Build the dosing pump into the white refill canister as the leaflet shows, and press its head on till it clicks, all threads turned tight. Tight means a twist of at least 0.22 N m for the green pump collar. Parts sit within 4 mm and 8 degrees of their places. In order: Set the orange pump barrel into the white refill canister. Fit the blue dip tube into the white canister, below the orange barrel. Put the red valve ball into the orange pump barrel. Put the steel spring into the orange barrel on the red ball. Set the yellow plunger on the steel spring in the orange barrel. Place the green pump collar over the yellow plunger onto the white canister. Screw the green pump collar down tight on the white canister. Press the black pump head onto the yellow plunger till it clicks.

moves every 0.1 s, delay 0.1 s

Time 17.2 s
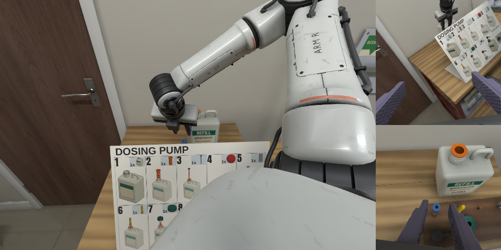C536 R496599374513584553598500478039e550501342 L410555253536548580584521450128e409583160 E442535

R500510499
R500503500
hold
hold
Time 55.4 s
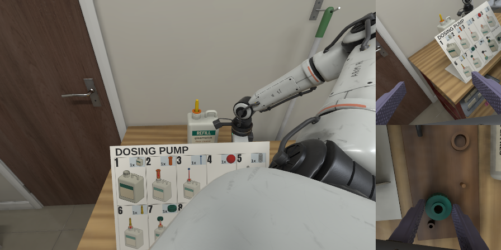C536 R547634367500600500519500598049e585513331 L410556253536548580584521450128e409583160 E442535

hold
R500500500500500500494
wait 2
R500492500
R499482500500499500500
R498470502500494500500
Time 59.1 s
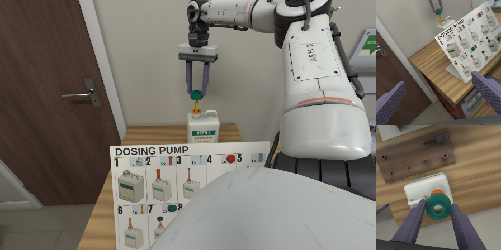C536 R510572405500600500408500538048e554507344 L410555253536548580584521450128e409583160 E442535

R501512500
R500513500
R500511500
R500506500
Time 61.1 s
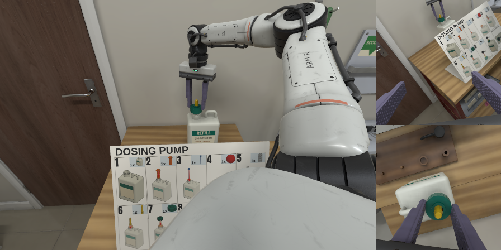C536 R510588405500600501408500538048e556512347 L410556253536548580584521450128e409583160 E442535

R501507500
R501506500
R501502500
R501495500
R501486500
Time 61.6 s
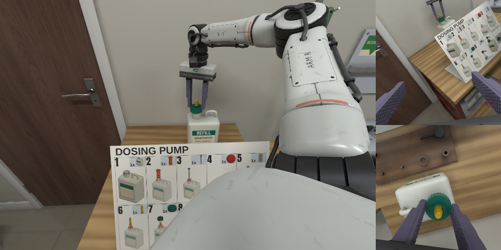C536 R510587405500600501408499538048e557512346 L410555253536548580584521450128e409583159 E442535

R501477500
R501477499
R500482499
hold
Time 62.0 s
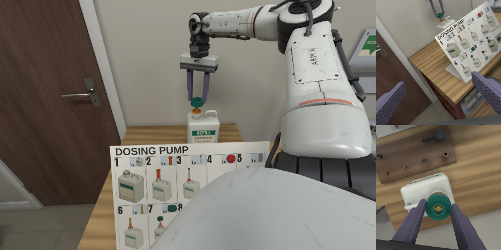C536 R510579405499600501408499538048e557510345 L410555253536548580584521450128e409583160 E442535

R500500500
R500503500
hold
R500501500
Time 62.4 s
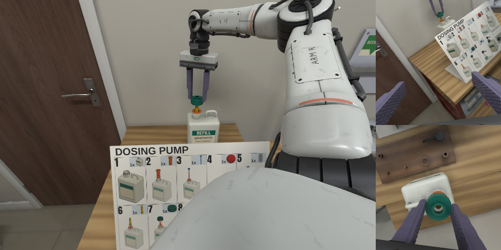C536 R510578405500600501408499538048e556509345 L410555253536548580584521450128e409583160 E442535

hold
hold
R500503500
R500507499499500499500
R500509499
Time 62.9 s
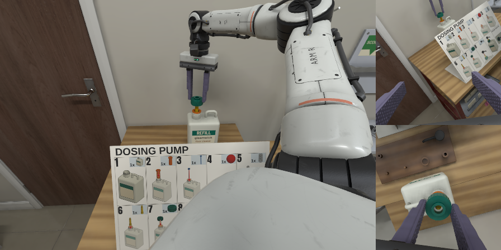C536 R510580405500600500408500538048e556509345 L410555253536548580584521450128e409583160 E442535

R500508500
R500510500
R500512501
R500513501
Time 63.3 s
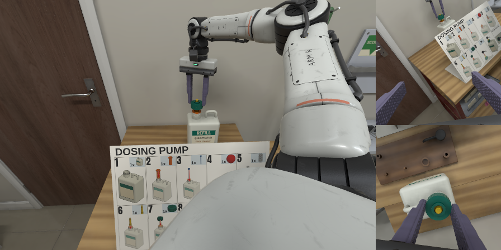C536 R510584405500600500408501538048e556511346 L410555253536548580584521450128e409583160 E442535

R500512500
R500511500
R500509500
R500505500
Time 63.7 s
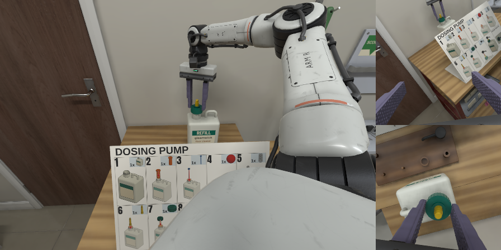C536 R510588405500600500408500538048e556512346 L410555253536548580584521450128e409583160 E442535

hold
hold
R501500500
R501493500
R500484501
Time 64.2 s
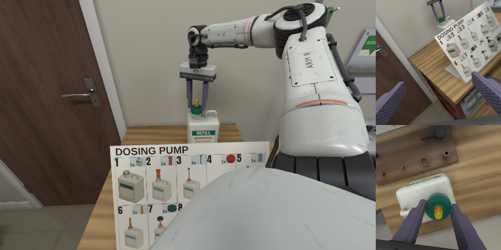C536 R510588405500600500408500538048e556512346 L410556253536548580584521450128e409583160 E442535

R500477500
R500477499
R500480500
R500491500
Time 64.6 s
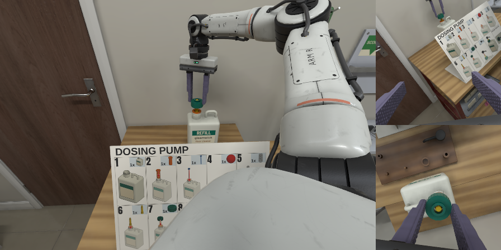C536 R510580405500600500408500538048e556509345 L410555253536548580584521450128e409583160 E442535

R500501500
hold
hold
hold
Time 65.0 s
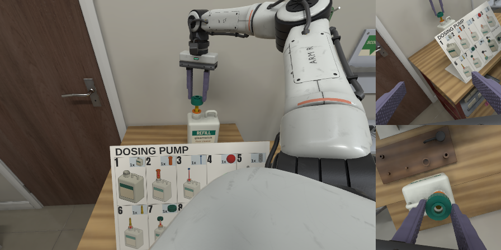C536 R510578405500600500408500538048e555509345 L410555253536548580584521450128e409583159 E442535

R500504500
R500507500
R500509500501500501500
R499509500
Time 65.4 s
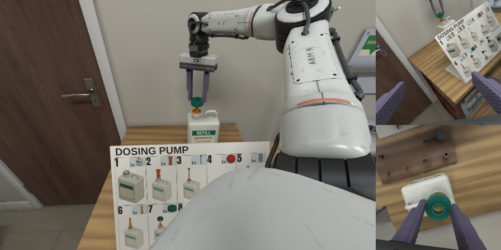C536 R510581405500600500408500538048e556510345 L410555253536548580584521450128e409583159 E442535

R499510500500500500500
R499512501
R498513501
R499512501
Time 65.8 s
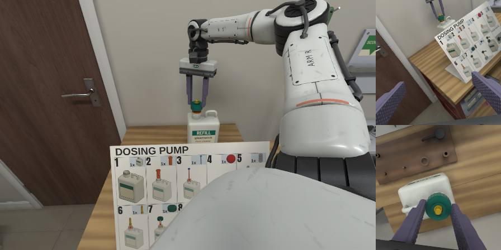C536 R510585405500600500408500538048e556511346 L410556253536548580584521450128e409583160 E442535

R500511500
R500509500
R500508500
hold
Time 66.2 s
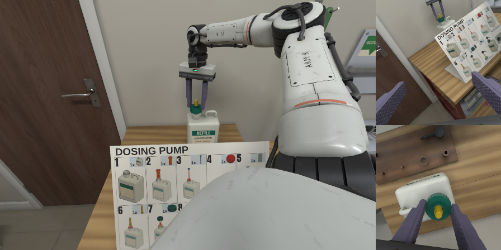C536 R510588406500600501408500538048e555512347 L410556253536548580584521450128e409583160 E442535

hold
hold
R500501500
R501495500
R501485499
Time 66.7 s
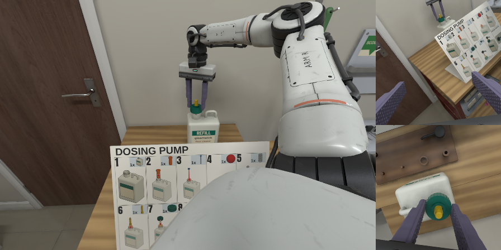C536 R510588405501600501408500538048e555512346 L410556253536548580584521450128e409583160 E442535

R501477499
R501477499
R501481500
R501491500
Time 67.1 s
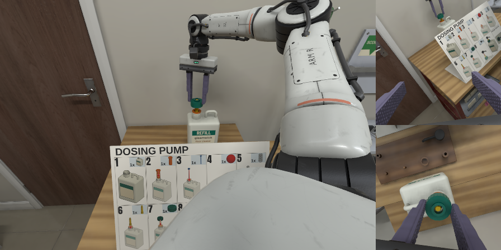C536 R510580405500600501408500538048e556509345 L410555253536548580584521450128e409583160 E442535

R500500500
R500503500
R500502500
hold
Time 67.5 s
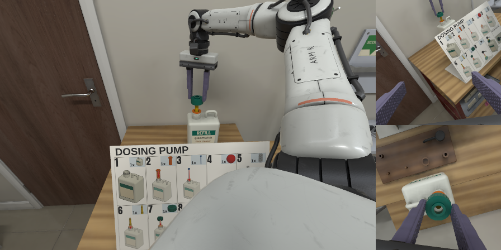C536 R510578405500600500408500538048e556509345 L410555253536548580584521450128e409583159 E442535

hold
R500503499
R500507499
R500509500
R500509500
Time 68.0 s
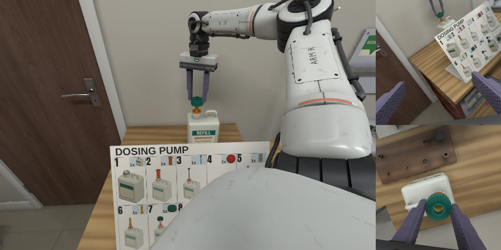C536 R510580405500600500408500538048e556509345 L410555253536548580584521450128e409583160 E442535

R500510500
R500512499
R500513499
R500512500
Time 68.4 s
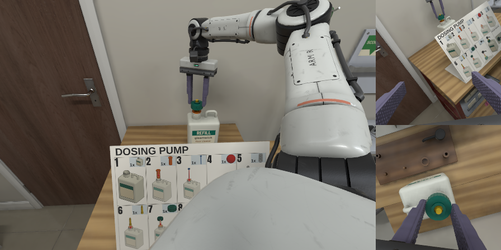C536 R510585404500600500408500538048e557511346 L410555253536548580584521450128e409583160 E442535

R501511500
R500509500
R500508500
hold
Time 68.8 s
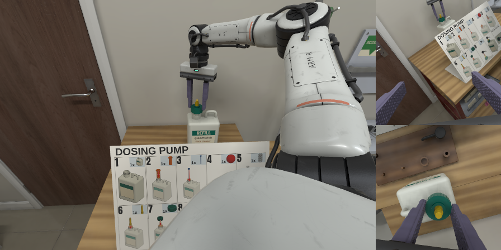C536 R510588405500600501408499538048e557512346 L410555253536547580584521450128e409583160 E442535

hold
hold
R501501501
R501494501
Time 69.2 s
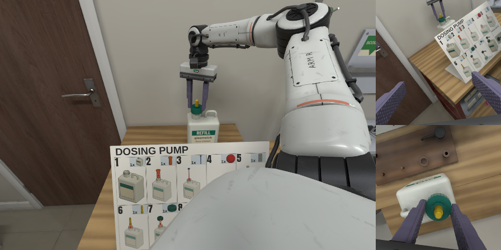C536 R510588405499600501408499538048e557512346 L410556253536547580584521450128e409583160 E442535

R500485501
R499477500
R500477501
R500481501
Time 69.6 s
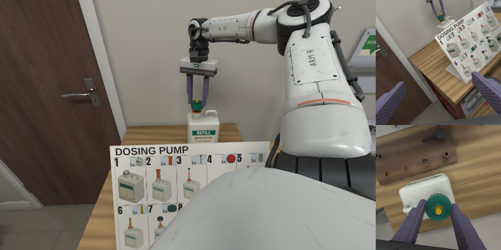C536 R510582405500600501408500538048e556510345 L410555253536548580584521450128e409583160 E442535

hold
R500500500
hold
R500502500
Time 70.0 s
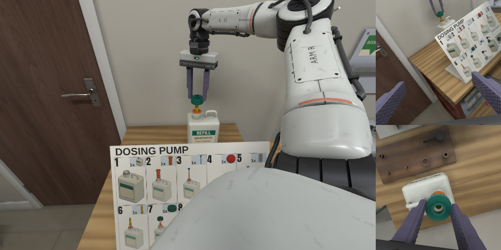C536 R510578405500600500408500538048e556508345 L410555253536548580584521450128e409583160 E442535

hold
hold
R500501500498500501500
R500502500497500502500
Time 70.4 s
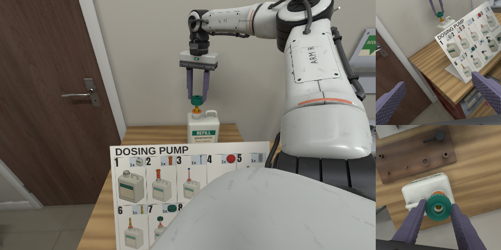C536 R510578405499600499408500538048e555509345 L410555253536548580584521450128e409583160 E442535

R500504500497500502500
R500506500497500501500
R500508500
R499509500
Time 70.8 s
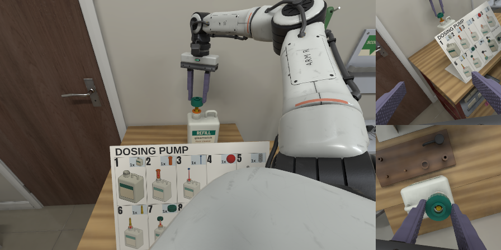C536 R510581405498600495408500538048e554511346 L410555253536548580584521450128e409583159 E442535

R500511500
R500512500
R500512500
R500510501
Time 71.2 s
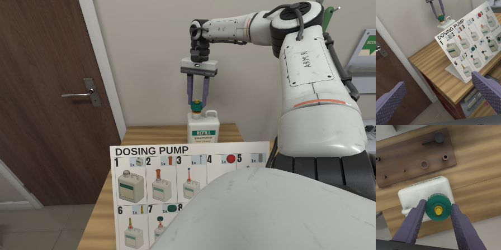C536 R510585405498600495408500538048e555512346 L410555253536548580584521450128e409583160 E442535

hold
R501501500
hold
R500500500
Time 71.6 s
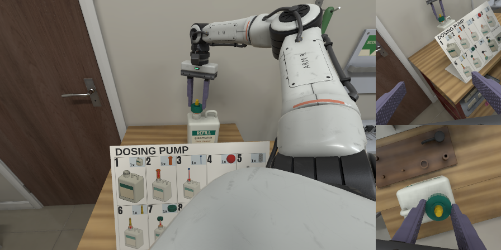C536 R510587405498600496408500538048e555513347 L410555253536548580584521450128e409583160 E442535

hold
R499500500
R499501500
R500502500
R500503500
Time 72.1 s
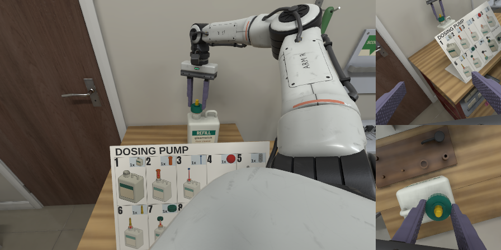C536 R510587405498600496408500538048e555513347 L410555253536548580584521450128e409583160 E442535

hold
hold
R499500500
R498500500
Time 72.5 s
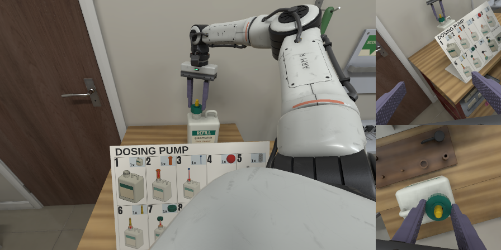C536 R510588405498600495408500538048e555513347 L410555253536548580584521450128e409583160 E442535

hold
R500501500
R500502500
R500504500
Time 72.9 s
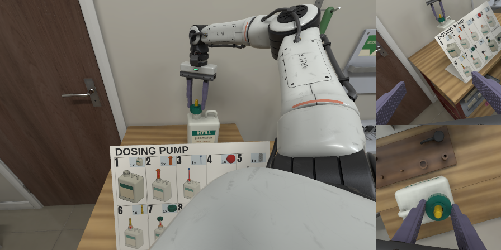C536 R510588405498600496408500538048e554513347 L410555253536548580584521450128e409583160 E442535

R500504500
R500503500
hold
R500501500500500501500
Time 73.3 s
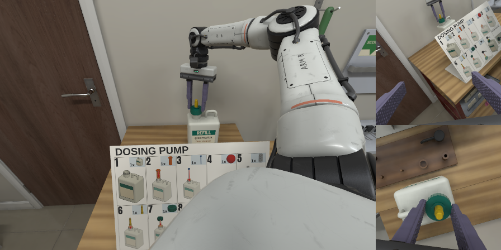C536 R510590405498600495408500538048e554513347 L410555253536548580584521450128e409583160 E442535

hold
hold
R500501500500500500510
hold
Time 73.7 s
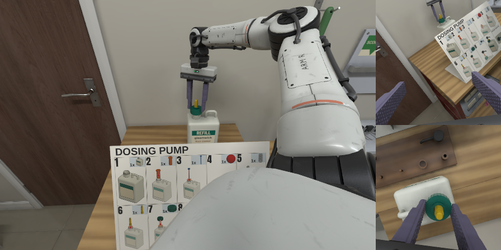C536 R510590405497600496408499538048e555514347 L410555253536548580584521450128e409583160 E442535

hold
hold
R500499500501500499500
R500498500503500498500
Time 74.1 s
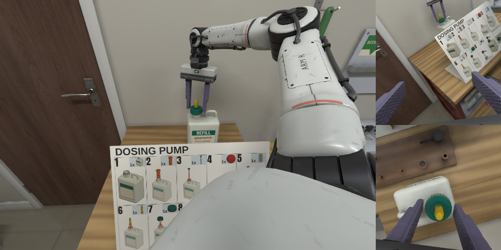C536 R510590405497600496408499538058e555514347 L410555253536548580584521450128e409583160 E442535

R500497500505495498500
R500497500503483499500
R500499500501473500500
R500501500500469500500
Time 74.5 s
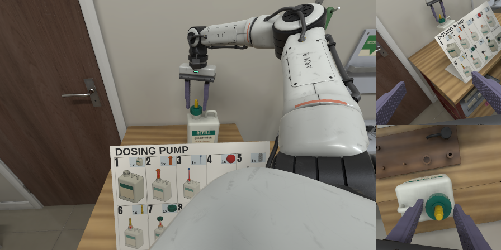C536 R510589405500600500402500522058e556513346 L410555253536548580584521450128e409583160 E442535

R500500500500469500500
R500500500500469500500
R500501500500474500500
R500501500500486500500
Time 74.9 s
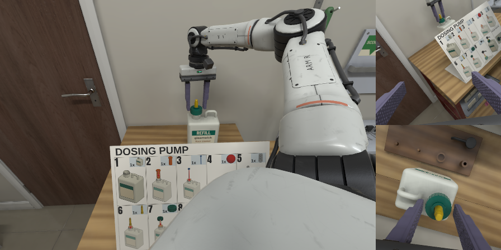C536 R510589405500600500403500476058e557514347 L410555253536548580584521450128e409583160 E442535

hold
hold
R500500500500500500486
hold
hold
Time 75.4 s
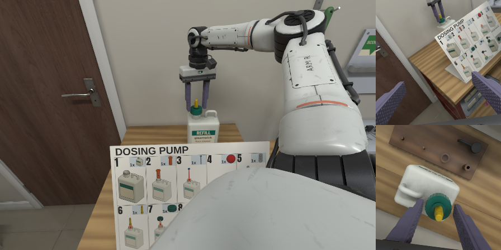C536 R510589405500600500405500468050e557515347 L410555253536548580584521450128e409583160 E442535

hold
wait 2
R500500500500501500494
hold
hold
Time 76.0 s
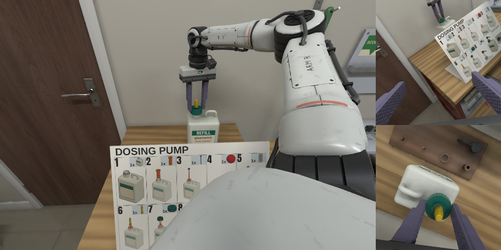C536 R510589405500600500405500469048e557515347 L410555253536548580584521450128e409583160 E442535

R500504500
R500507500500503500500
R500508500500522500500
R500509500499542500500
R500509500499551500500
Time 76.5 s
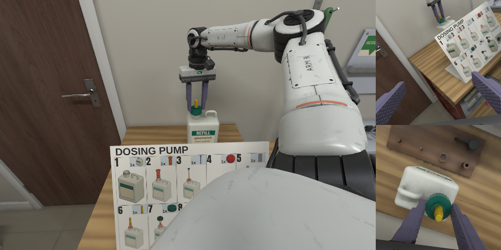C536 R510589405500600501402500482048e557514347 L410556253536547580584521450128e409583160 E442535

R500509500499552500500
R500509500499553500500
R501510500499553500500
R501510500499553500500
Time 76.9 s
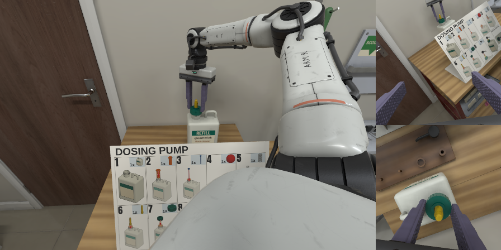C536 R510590406500600501417500556048e555511347 L410556253536547580584521450128e409583160 E442535

R500510500499553501500
R500510500499553500500
R500510500499553500500
R500510500499553500500
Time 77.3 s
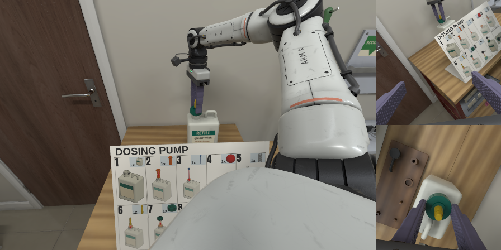C536 R509590406500600501481500598048e552508346 L410556253536548580584521450128e409583160 E442535

R500510500500553500500
R500510500500553500500
R500510500499553500500
R500510500499553500500
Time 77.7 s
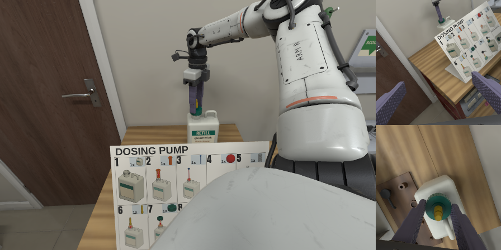C536 R510590406500600501564499577048e548503344 L410555253536547580584521450128e409583160 E442535

R500510500499554500500
R500510499499554500500
R500510500500553500500
R500510500500553500500
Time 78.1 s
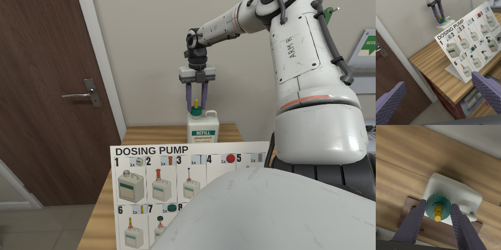C536 R510590406500600500599500517048e544501343 L410555253536547580584521450128e409583160 E442535

R500510499499553501500
R500510500499553501500e490498499
R500510500499553500500e494500500
R500509500499553500500e500502502
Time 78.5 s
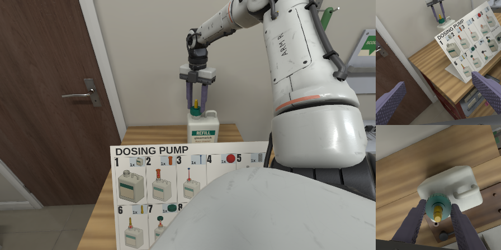C536 R510590406500600501582500442048e539497341 L410555253536548580584521450128e409583160 E442535

R500509500499553500500e502503502
R500509500499553500500e499502501
R500509500499553500500e499502501
R500508500499553500500e500502501
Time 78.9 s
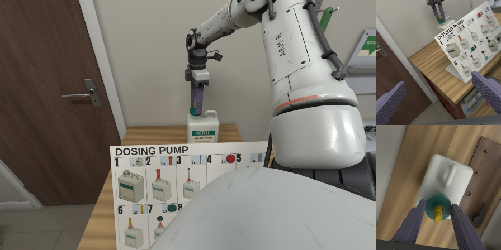C536 R510590406500600501507501400048e539498341 L410556253536547580584521450128e409583160 E442535

R500507500499550501500e499501500
R500504500499532501500e499500499
R500501500499512500510e500499499
R500500500
